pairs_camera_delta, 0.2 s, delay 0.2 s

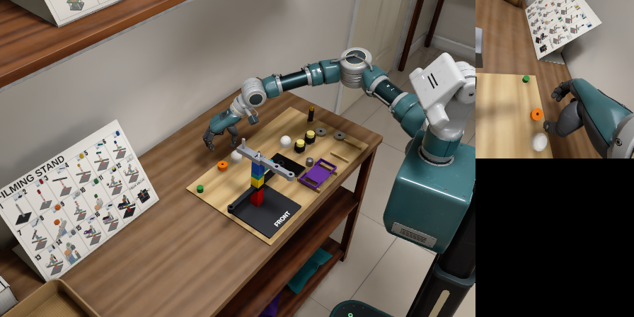R -53 -44 1592, -1 72 69, -99 10 -12, 52, tips 15 13 124, 23 80 125, 7 80 125, -10 40 66, -21 39 60. Base. Camera 1179, 1 -73 -69

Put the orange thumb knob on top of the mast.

position x=+0 y=+42 z=+39 rotation rx=-0.1 ry=+0.0 rz=-0.1 grip=+1 thumb thumb_x=+0 thumb_y=+0 thumb_z=+0 index index_x=+0 index_y=+0 index_z=+0 middle middle_x=-1 middle_y=+1 middle_z=+0 ring ring_x=+0 ring_y=+0 ring_z=-1 little little_x=+0 little_y=+0 little_z=+0 | base forward=+0 left=+0 turn_left=+0.0
